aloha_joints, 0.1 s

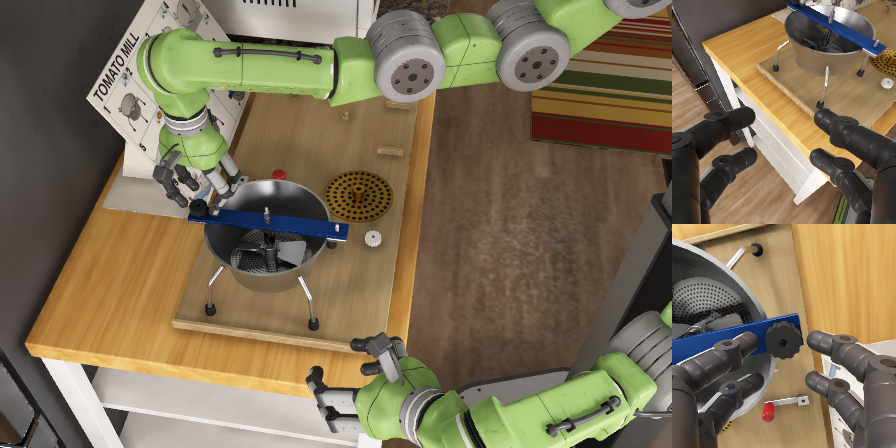R joints 0 48 30 25 46 -129 77, 685 -199 175, -1 0 -100, 86 -51 -1, 36, tips 19 -27 146, 18 26 147, -18 25 147, -18 -25 147. L joints 23 -13 57 77 103 -129 74, 535 167 222, 38 -72 -58, -88 -47 0, 44, tips 18 30 146, 18 -30 146, -18 -30 146, -18 30 146. Torso joints 832. Base. Camera 629 595 1003, -12 -64 -76, -98 19 0
[0.402, -0.232, 0.990, 1.336, 1.801, -2.254, 1.286, 0.35, 0.018, 0.030, 0.146, 0.018, -0.030, 0.146, -0.018, -0.030, 0.146, -0.018, 0.030, 0.146, 0.002, 0.846, 0.516, 0.429, 0.811, -2.257, 1.347, 0.29, 0.019, -0.027, 0.146, 0.018, 0.026, 0.147, -0.018, 0.025, 0.147, -0.018, -0.025, 0.147, 0.832, 0.000, 0.000, 0.000]

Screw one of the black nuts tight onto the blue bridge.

[0.402, -0.232, 0.989, 1.335, 1.801, -2.254, 1.285, 0.35, 0.018, 0.031, 0.146, 0.018, -0.030, 0.147, -0.018, -0.030, 0.147, -0.018, 0.030, 0.147, 0.008, 0.906, 0.406, 0.482, 0.813, -2.250, 0.850, 0.29, 0.019, -0.027, 0.146, 0.018, 0.025, 0.147, -0.018, 0.026, 0.147, -0.018, -0.026, 0.146, 0.832, 0.000, 0.000, 0.000]
